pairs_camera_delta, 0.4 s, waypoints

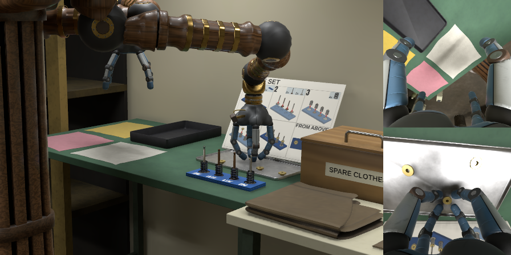R 209 94 2119, 0 98 19, -6 -19 98, 36, tips 0 -28 179, 27 0 179, 0 28 179, -28 0 179. L -229 -166 2248, 0 98 20, 75 13 -65, 195, tips 0 110 179, 110 0 179, 0 -110 179, -110 0 179. Base. Camera 1377, 0 -98 -20

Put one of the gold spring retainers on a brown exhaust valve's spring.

R: position x=+1 y=+6 z=+3 rotation rx=+0.1 ry=+0.0 rz=+0.0 thumb thumb_x=+0 thumb_y=+0 thumb_z=+0 index index_x=+0 index_y=+0 index_z=+0 middle middle_x=+0 middle_y=+0 middle_z=+0 ring ring_x=+0 ring_y=+0 ring_z=+0 | L: position x=+0 y=+0 z=+0 | base forward=+0 left=+0 turn_left=+0.0
